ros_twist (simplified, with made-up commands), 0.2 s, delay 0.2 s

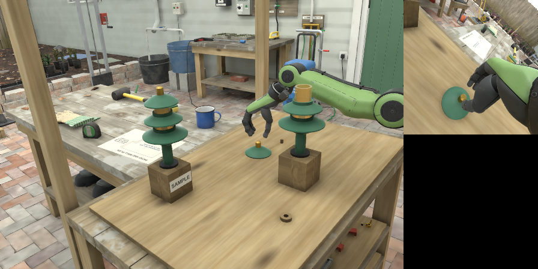R 729 -13 89, 0 0 -100, 95 32 0, 34, tips 15 22 124, 21 71 125, 4 71 125, -12 72 122. Base. Camera 70 789 546, 70 -59 -40, -67 -74 -7

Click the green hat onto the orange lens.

twist: {linear: {x: -0.002, y: 0.000, z: -0.078}, angular: {x: 0.00, y: 0.00, z: 0.00}}
gripper: {position: 0.027}
thumb: {thumb_x: 0.000, thumb_y: 0.009, thumb_z: 0.000}
index: {index_x: 0.000, index_y: -0.006, index_z: 0.000}
middle: {middle_x: 0.000, middle_y: -0.008, middle_z: 0.000}
ring: {ring_x: 0.000, ring_y: 0.000, ring_z: 0.000}
cmd_vel: {linear: {x: 0.000, y: 0.000}, angular: {z: 0.00}}
